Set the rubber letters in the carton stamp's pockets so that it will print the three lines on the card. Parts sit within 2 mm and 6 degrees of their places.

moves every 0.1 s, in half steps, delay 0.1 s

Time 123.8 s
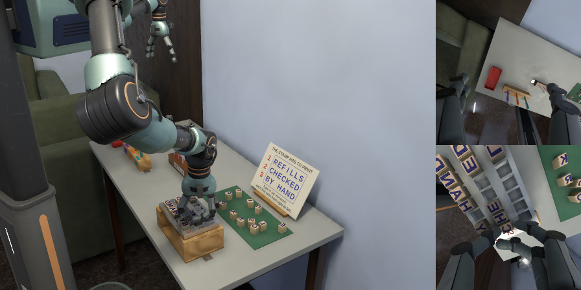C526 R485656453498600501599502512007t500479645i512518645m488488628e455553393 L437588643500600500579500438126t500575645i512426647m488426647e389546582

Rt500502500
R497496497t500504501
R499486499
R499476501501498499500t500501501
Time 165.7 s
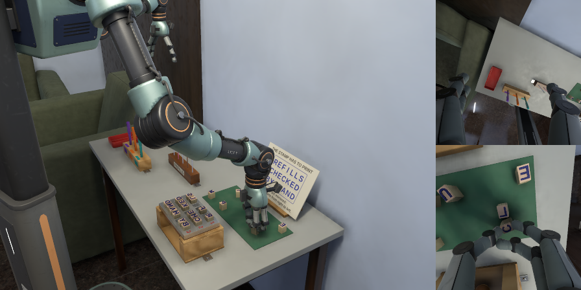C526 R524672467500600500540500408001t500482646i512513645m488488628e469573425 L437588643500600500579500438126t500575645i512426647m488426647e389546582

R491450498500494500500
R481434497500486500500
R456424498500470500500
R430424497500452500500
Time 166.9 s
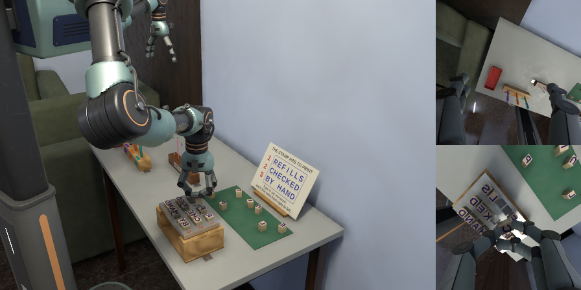C526 R480646465499600501600501499001t500482646i512513645m488488628e450559397 L437588643500600500579500438126t500575645i512426647m488426647e389546582

R473514500500474500500
R490516499
R499510499
R499502499500500500500
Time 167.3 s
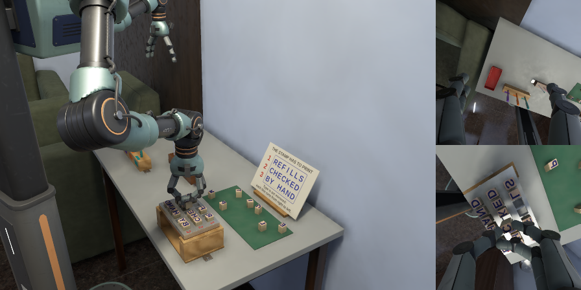C526 R477649465499600501599501511001t500482646i512513645m488488628e444561398 L437588643500600500579500438126t500575645i512426647m488426647e389546582

hold
R499498499
hold
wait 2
R499500499497498506500
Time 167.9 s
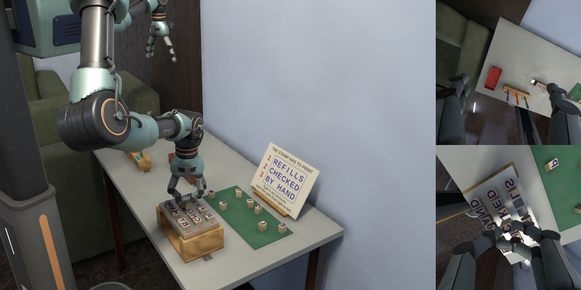C526 R477649465499600501599501511001t500482646i512513645m488488628e444561399 L437588643500600500579500438126t500575645i512426647m488426647e389546582

R499502501495498509500
R499504501493498507500
R497506500
R499510499499500501500
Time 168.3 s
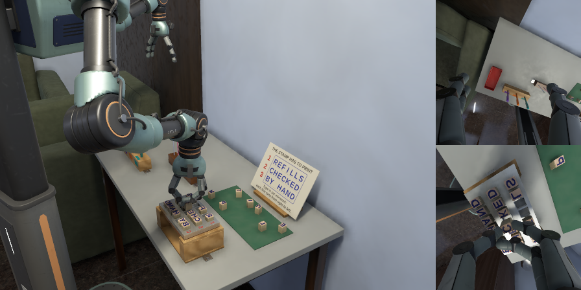C526 R477650465493600497599507512001t500482646i512513645m488488628e445564401 L437588643500600500579500438126t500575645i512426647m488426647e389546582

R497514500
R497518500
R499518499
R499514499
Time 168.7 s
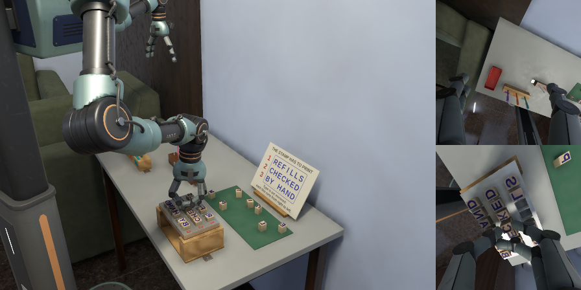C526 R477654465493600497599507512001t500482646i512513645m488488628e443566404 L437588643500600500579500438126t500575645i512426647m488426647e389546582

R499510499
R499504499
hold
hold
Rt500498500i500503500
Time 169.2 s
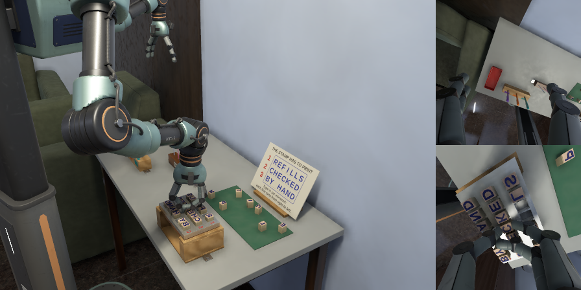C526 R477655465493600497599507512001t500482646i512513645m488488628e443566404 L437588643500600500579500438126t500575645i512426647m488426647e389546582

Rt500497500
Rt500497499i500503499
Ri500503499
Rt500500499i500503500
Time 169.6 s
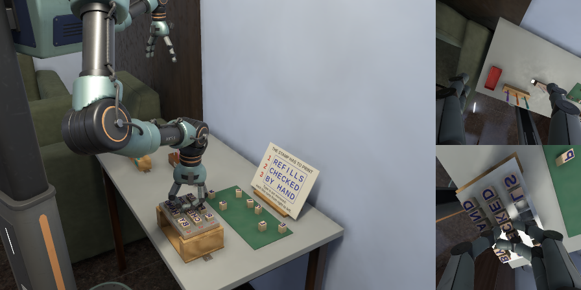C526 R477655465493600497599507512005t500480645i512516645m488488628e443566404 L437588643500600500579500438126t500575645i512426647m488426647e389546582

Rt500502500i500502501
Rt500503501
Rt500502501
Rt500500501
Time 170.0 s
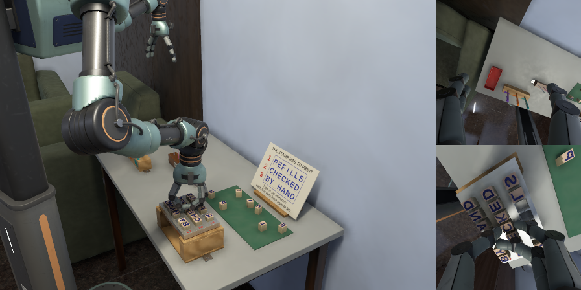C526 R477655465493600497599507512004t500481645i512518645m488488628e443566404 L437588643500600500579500438126t500575645i512426647m488426647e389546582

hold
hold
Rt500500499
Rt500501499i500499500
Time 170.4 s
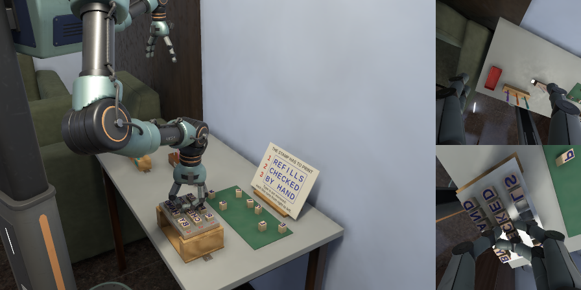C526 R477655465493600497599507512005t500481646i512518645m488488628e443566404 L437588643500600500579500438126t500575645i512426647m488426647e389546582

hold
hold
Rt500499500i500501500
R497492500i500501500
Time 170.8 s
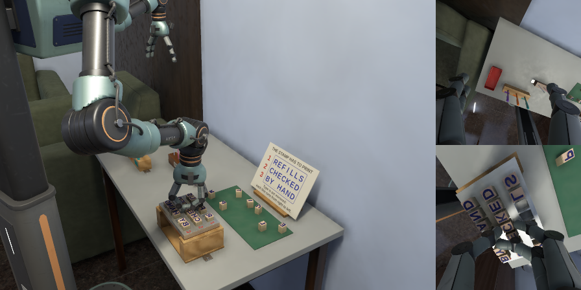C526 R477655465493600497599507512004t500481645i512517645m488488628e443566404 L437588643500600500579500438126t500575645i512426647m488426647e389546582

R497480500
R506470500
R520466499i500500501
R544470499500498500500t500501500
